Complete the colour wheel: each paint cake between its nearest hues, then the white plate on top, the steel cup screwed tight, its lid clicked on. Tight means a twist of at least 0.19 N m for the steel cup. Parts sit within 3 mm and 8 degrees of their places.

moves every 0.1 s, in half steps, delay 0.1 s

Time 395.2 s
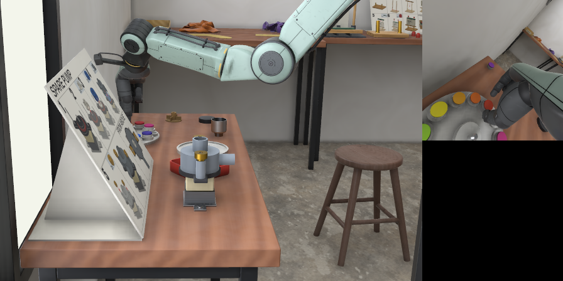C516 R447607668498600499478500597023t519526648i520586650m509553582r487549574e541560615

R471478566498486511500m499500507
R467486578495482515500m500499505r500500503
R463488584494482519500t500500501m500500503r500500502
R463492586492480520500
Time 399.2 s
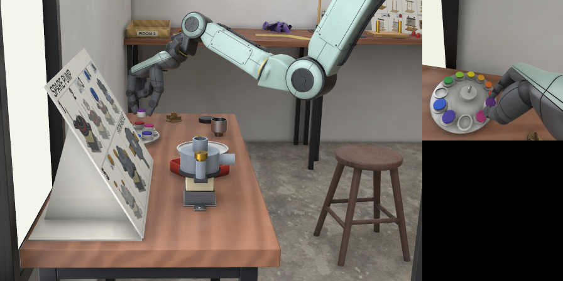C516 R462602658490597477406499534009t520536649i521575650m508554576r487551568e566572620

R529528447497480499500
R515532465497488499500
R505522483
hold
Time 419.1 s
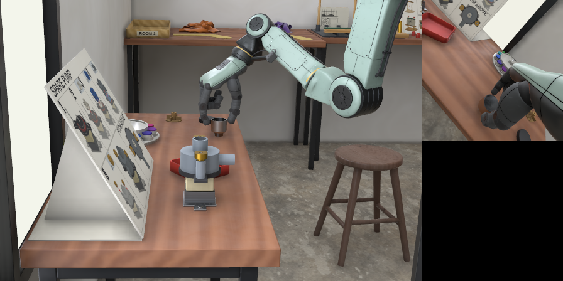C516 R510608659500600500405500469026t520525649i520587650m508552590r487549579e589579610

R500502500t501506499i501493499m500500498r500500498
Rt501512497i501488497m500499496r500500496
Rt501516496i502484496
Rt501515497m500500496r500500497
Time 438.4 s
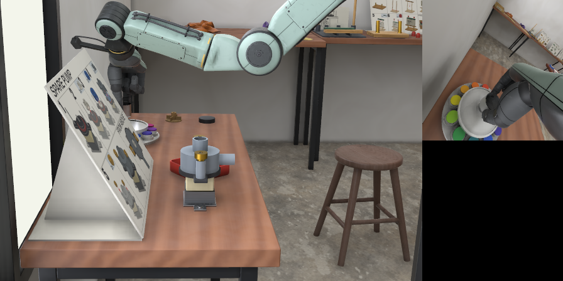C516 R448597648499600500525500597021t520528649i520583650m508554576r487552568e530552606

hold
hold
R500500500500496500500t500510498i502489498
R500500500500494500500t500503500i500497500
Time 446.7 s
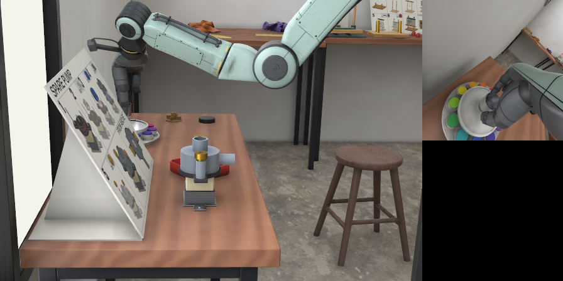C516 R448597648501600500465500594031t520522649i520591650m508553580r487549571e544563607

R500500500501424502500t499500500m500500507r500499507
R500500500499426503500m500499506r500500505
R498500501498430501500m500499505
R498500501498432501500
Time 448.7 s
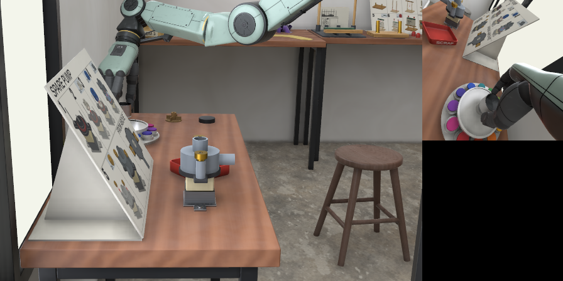C516 R448597647500600500464500407031t520522649i519591650m508552589r487548580e529541636

hold
R500500500
Rt500504499i500498500
R499500498500502500500t500507499i500494500
R500500500500504500500t500510500i501491501
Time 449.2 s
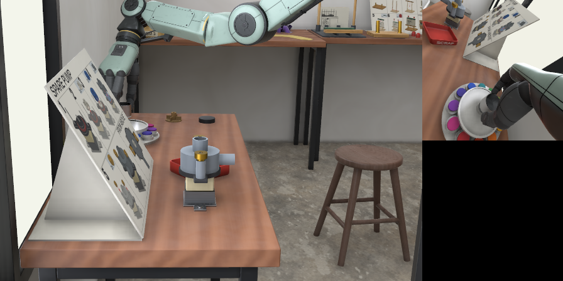C516 R448597647500600500464500407026t520525648i519589650m508552589r487548580e530541636

R500500500500506500500t500501500i500496500
R500500500500508500500t500502499i500499499m500500499r500500499
R499500498500512500500t501507498i501495498m500500497r500500497
R499500498500524500500t501512498i501491498m500500496r500500496
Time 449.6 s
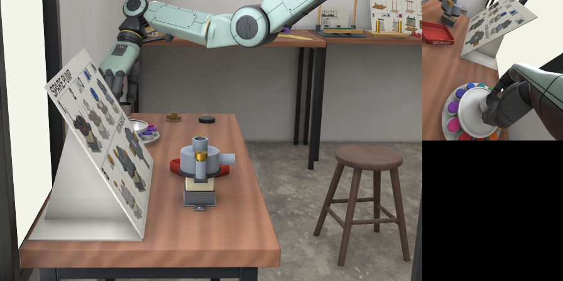C516 R448597648500600500458500409022t519526648i520584649m508552588r487548579e531544636

R500500500500546500500m500500496
R500500500500564500500t502514498i501490498m500500496r500500497
R499500498500574500500i502489498m500500496r500500497
R499500498500578500500t502514498m500500496r500500497
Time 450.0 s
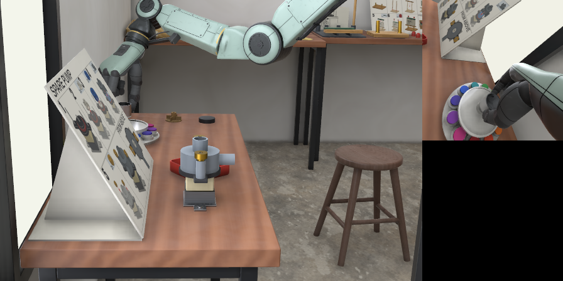C516 R448597648501600500423500436020t519528648i520583649m508552583r487549574e542556630

R499500498501578502500i501488498m500500496r500501497
R500500500503576501500t502514497m500500496r500501497
R500502500502574499500
R500502500500572500500m500501497r500501497
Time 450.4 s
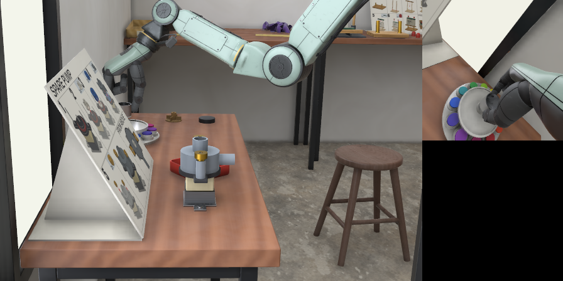C516 R448597648500600499401500489020t519529649i520584650m509552578r487549571e551565621

R500502500501570502500
R500502500502570499500
R500500500502568499500m500501499r500502499
R500502500502568499500
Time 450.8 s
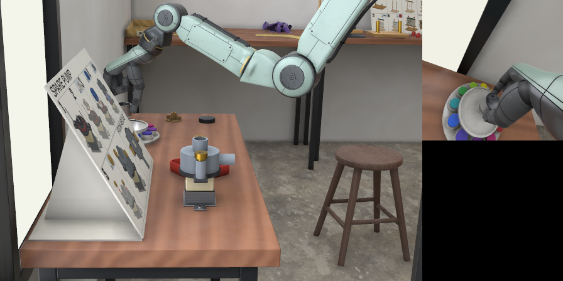C516 R448597648499600499409500541021t519529648i520584650m508554576r487551568e554568613

R500502500501570497500
R502500499501572497500
R502502499503574497500
R502502499503576497500
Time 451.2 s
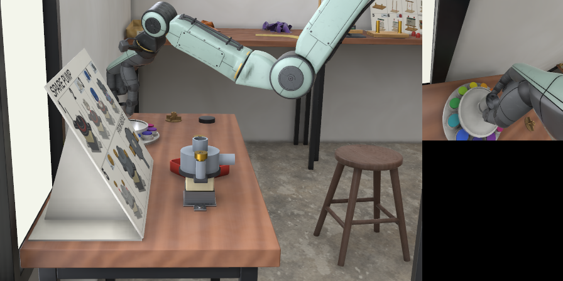C516 R448597648499600499443500582021t519529648i520584650m508554575r487552568e550567608

R502500499501576497500
R502502499499578498500
R502502499501578497500
R502500499501570497500
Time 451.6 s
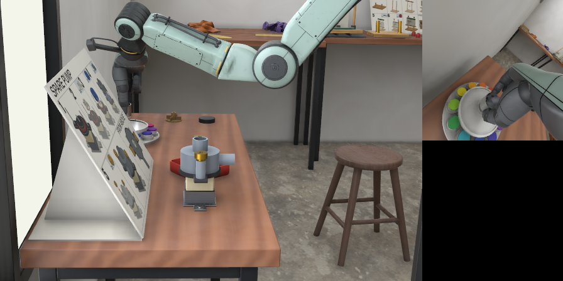C516 R448597648499600500505500600021t520529648i520584650m508554575r487552568e537558606

R502500499499558498500
R502500499499534498500
hold
hold
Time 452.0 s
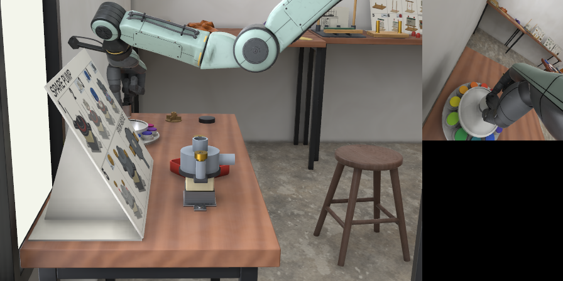C516 R448597648500600500527500596021t520529648i520584650m508554575r487552568e529552606

hold
R500500500500500500500
hold
hold
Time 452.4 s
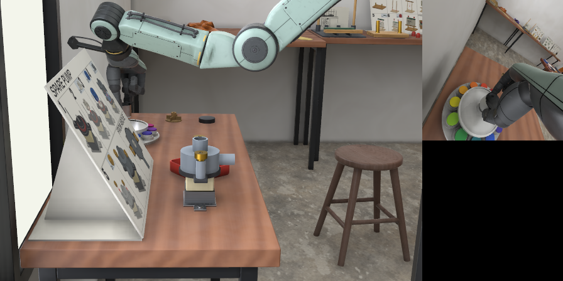C516 R448597648500600501527499596021t520529648i520584650m508554575r487552568e529551606

Rt499512497i502487497
Rt499507499i501492499
R502500499498496501500t500501500i500499500
R502500499498494501500t500499500i500501500
R502500499499492498500
R500500500499486498500t500499500i500501500
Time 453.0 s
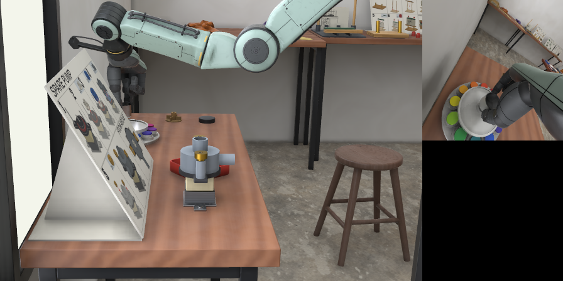C516 R449597648500600500524500597023t521527649i520586650m508554575r487552568e530552606

R500500500500472500500
R500500500501454502500t500496500i500504500
R500500500501436502500t499495500i500505500m500499506r500498505
R500500500500424500500m500499507r500499506
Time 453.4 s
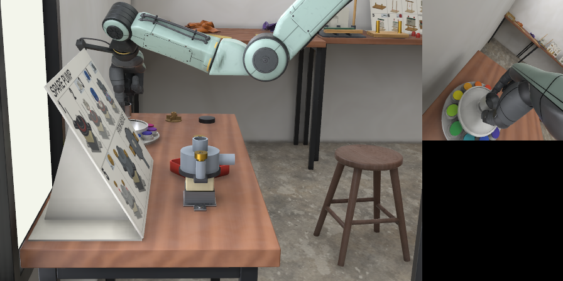C516 R448597648500600500490500600028t521524649i520589650m508554577r487552569e538560606

R500500500500422500500t499498500i500501500m500500507r500499506
R498500501499422503500m499500507r500499506
R498500501499424503500m499499506r500498505
R500500500499428503500m500499505r500498504
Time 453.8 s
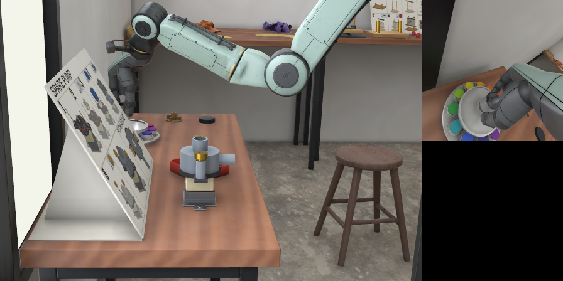C516 R448597648501600500437500577030t520522649i520591650m508553586r487549577e550567609

R500500500498430501500
R500498500498430501500m500500502r500500501
R498498501499430503500r500500501
R498500501499432503500
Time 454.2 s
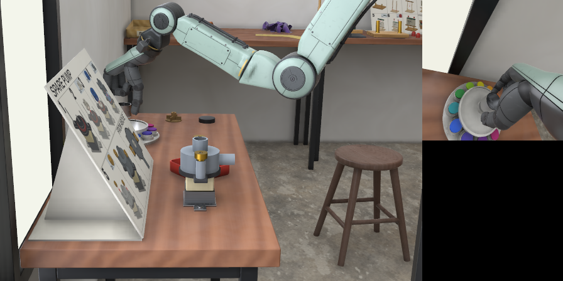C516 R448597648500600501406500534030t520522649i520591650m508552589r487548579e554568614

R500500500498432501500
R500500500498430501500
R498500501498430501500
R500498500497428499500
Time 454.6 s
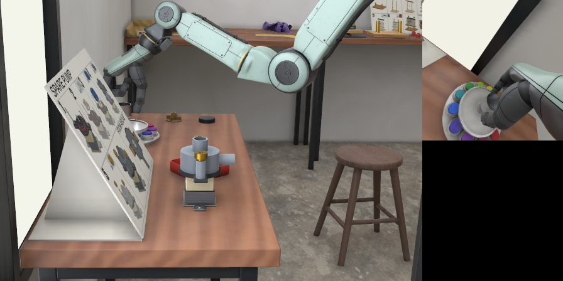C516 R448597648500600501402500482030t520522649i520591650m508552590r487548580e551565621

R500498500497426499500
R500498500497424499500
R500498500497424499500
R500498500498426501500
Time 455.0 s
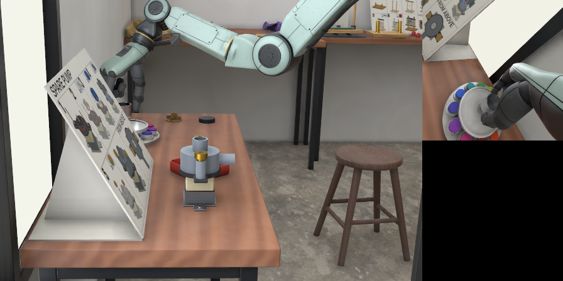C516 R448597647500600501427501432030t520522649i520591650m508552590r487548580e541555630

R500498500498430501500
R500498500499438498500
R499496498499460498500
R499498498499484498500
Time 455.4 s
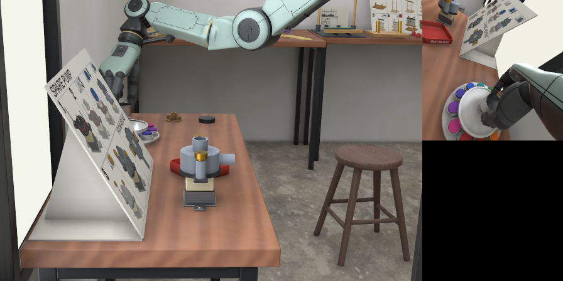C516 R448597647500600500463500407030t520522649i520591650m508552590r487548580e530542636

hold
hold
R500498500500504500500t500502500i500497500
R500500500t500506500i500494500
